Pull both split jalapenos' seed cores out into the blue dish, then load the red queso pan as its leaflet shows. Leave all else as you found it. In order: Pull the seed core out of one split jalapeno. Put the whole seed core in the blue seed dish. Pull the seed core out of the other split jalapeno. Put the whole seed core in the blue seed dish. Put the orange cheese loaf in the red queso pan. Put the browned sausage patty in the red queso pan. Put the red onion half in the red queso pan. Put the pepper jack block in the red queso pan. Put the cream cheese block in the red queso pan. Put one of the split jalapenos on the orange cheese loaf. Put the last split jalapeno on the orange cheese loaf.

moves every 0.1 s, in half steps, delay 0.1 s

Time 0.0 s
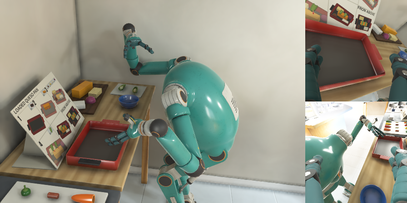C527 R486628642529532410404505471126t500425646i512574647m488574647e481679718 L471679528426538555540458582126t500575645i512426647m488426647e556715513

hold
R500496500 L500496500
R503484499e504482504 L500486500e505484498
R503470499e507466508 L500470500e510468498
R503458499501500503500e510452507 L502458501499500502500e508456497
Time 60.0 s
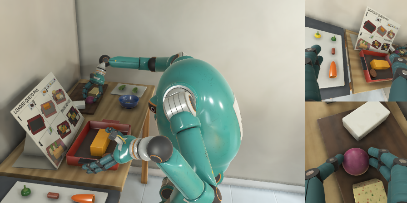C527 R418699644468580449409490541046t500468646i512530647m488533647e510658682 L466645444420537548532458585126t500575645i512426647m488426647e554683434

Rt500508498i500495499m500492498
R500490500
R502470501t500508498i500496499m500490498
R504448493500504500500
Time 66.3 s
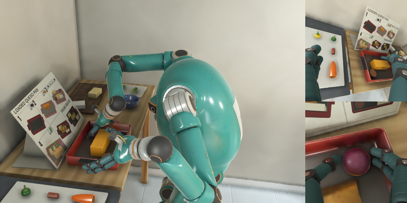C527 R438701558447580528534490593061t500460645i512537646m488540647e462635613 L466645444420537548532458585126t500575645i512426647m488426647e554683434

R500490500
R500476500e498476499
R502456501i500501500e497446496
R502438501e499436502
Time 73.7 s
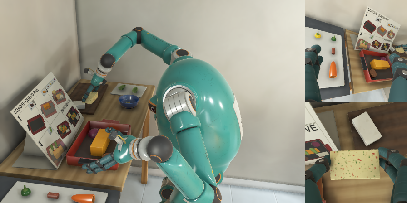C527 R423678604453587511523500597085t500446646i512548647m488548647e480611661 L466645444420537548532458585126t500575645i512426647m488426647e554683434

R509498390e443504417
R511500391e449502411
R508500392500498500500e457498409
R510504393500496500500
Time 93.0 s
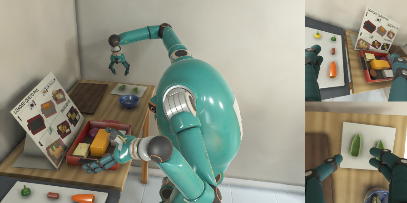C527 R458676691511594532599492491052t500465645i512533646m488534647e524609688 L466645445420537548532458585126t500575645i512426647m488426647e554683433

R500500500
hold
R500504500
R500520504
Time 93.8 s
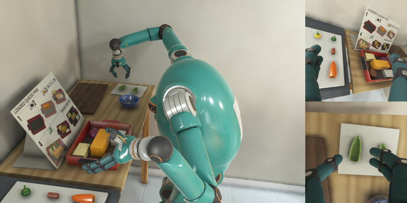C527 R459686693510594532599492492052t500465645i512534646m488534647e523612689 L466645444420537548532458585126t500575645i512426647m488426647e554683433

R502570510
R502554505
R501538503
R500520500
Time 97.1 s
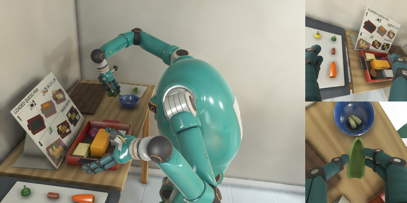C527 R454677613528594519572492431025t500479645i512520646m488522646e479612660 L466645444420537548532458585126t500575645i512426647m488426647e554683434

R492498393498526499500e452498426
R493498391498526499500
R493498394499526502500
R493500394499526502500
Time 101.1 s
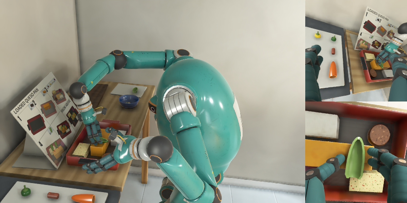C527 R449690526533594493502492400045t500469645i512530647m488531647e463623595 L466645444420537548532458585126t500575645i512426647m488426647e554683433

Ri500501500
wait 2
R500480500
R499460506500498500500
R494450533500490500500
R491454563501482498500
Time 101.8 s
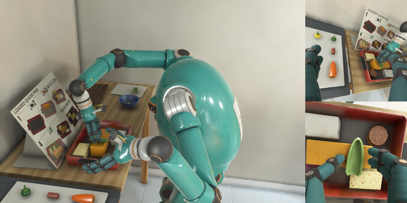C527 R449684527533594493503492400045t500469645i512530647m488531647e463619598 L466645444420537548532458585126t500575645i512426647m488426647e554683433

R488464586499474497500
R488474599500470496500
R490480605502468496500
R492482604502466496500
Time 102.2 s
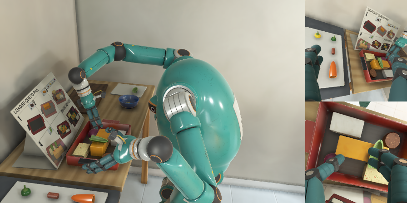C527 R447677546535593500522491403045t500468645i512531647m488531647e462615613 L466645444420537548532458585126t500575645i512426647m488426647e554683434

R496484606502466496500
R498486606502466496500
R502488606502468496500
R505488606502468496500
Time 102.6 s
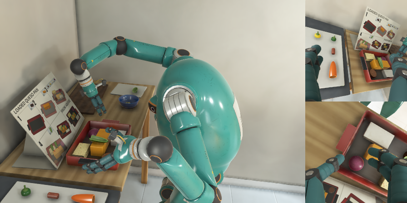C527 R446674569536593509545491411045t500468645i512531647m488531647e465613629 L466645444420537548532458585126t500575645i512426647m488426647e554683434

R507490606502466496500
R509492606502466496500
R514494606504466497500e533468564
R516494605504466497500e536466561
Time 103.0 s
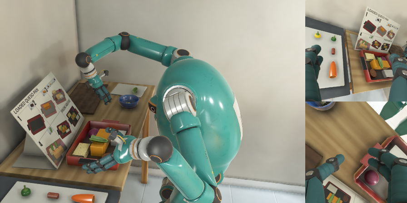C527 R448672592535592518566490425045t500468645i512531647m488531647e471609644 L466645444420537548532458585126t500575645i512426647m488426647e554683434

R520494602502466496500
R524498604502466496500
R525498605504466497500e552476565
R528500604504468497500e559470561
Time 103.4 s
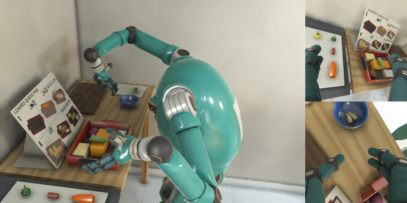C527 R452671615530591528582490444045t500468645i512531647m488531647e481605659 L466645444420537548532458585126t500575645i512426647m488426647e554683434

R532500601503468499500
R534504600503468499500
R537506600504466497500
R540506599504466497500
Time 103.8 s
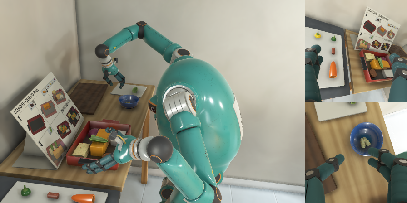C527 R459672637523590536593490465045t500468645i512531647m488531647e495603673 L466645444420537548532458585126t500575645i512426647m488426647e554683434

R542508598503468499500
R545508597503468499500
R548510596504468497500
R549512594504468500500
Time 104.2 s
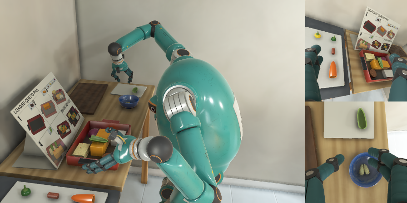C527 R468673658514590542599490489045t500468645i512531647m488531647e516605685 L466645444420537548532458585126t500575645i512426647m488426647e554683434

R550512588504470500500
R545510579503474499500
R535508560503480499500
R522506540503486499500
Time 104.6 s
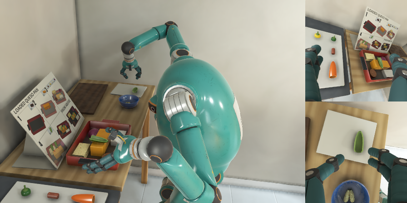C527 R478676677505589546599489509045t500468645i512531647m488531647e537606690 L466645444420537548532458585126t500575645i512426647m488426647e554683434

R511504519
hold
R500500500
hold
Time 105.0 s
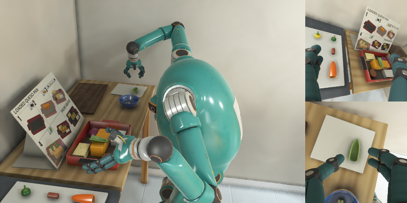C527 R480676680504588547598489514045t500468645i512531647m488531647e540606690 L466645444420537548532458585126t500575645i512426647m488426647e554683434

R500502500t500497500i500503500m500503500
R499520506
R500542513500502500500
R499562520
R500576522499502502500
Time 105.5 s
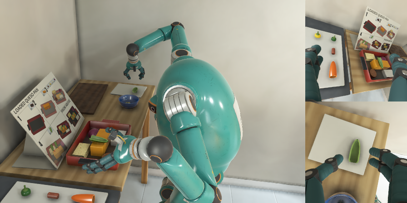C527 R480682682504588547599489513050t500466645i512533646m488533647e539607690 L466645444420537548532458585126t500575645i512426647m488426647e554683434

R502578519
R502568514
R501552507500500500500
R500536504
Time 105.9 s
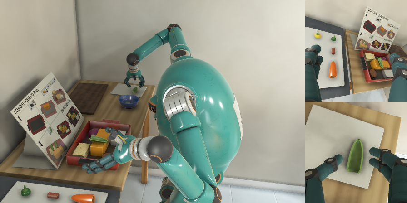C527 R481698686504588547599489512051t500466645i512533646m488534647e535611691 L466645444420537548532458585126t500575645i512426647m488426647e554683434

R501520503
hold
hold
hold
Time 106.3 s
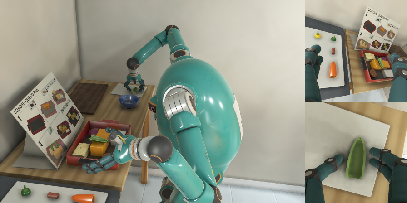C527 R481701687504588547599489512051t500466645i512533646m488534647e534611691 L466645444420537548532458585126t500575645i512426647m488426647e554683434

Rt500508500i500492500m500492500
Rt500512500i500488500m500488500
Rt500512500i500488500m500488500
Rt500503500i500498500m500497500
Rt500502500i500498500m500497500
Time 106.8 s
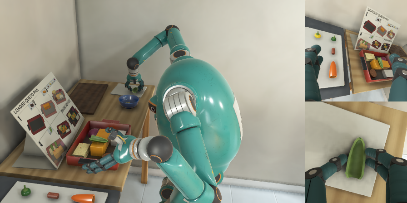C527 R481701687504588547599489512029t500477645i512522647m488523647e534611691 L466645444420537548532458585126t500575645i512426647m488426647e554683434

Rt500502499
Rt500506499i500495499m500495499
Rt500505499i500497499
R500490500t500503500
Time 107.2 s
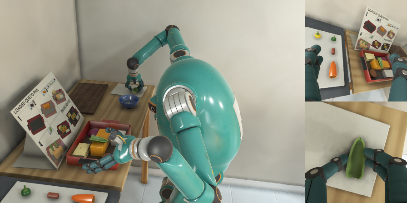C527 R481701687504588547599489512027t500478645i512521646m488523647e534611691 L466645444420537548532458585126t500575645i512426647m488426647e554683434

R500470500t500503499i500497499
R496448491500502500500m500495499
R486434479500508500500t500504499
R473438457500516500500e462490492
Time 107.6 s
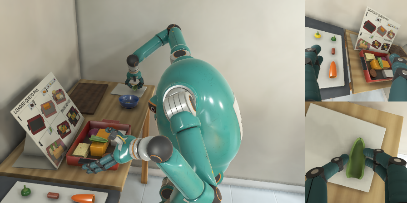C527 R480693685504588547599489511026t500478645i512521646m488522647e536609690 L466645444420537548532458585126t500575645i512426647m488426647e554683434

R455456430500524500500t500505499e418492485
R446472412501530498500i500496499m500495498e387494474
R445480405499532497500e381498464
R448480404500532500500
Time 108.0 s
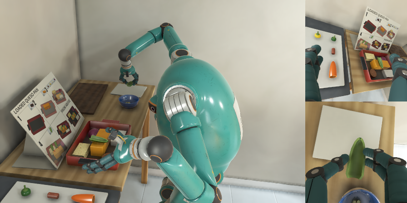C527 R471685670513588545599489492026t500478645i512521646m488522647e515608685 L466646444421537548532458585126t500575645i512426647m488426647e554683433

R451480403500534500500t500506498m500494499
R456482401500534500500
R457484400500534500500
R459486399500534500500
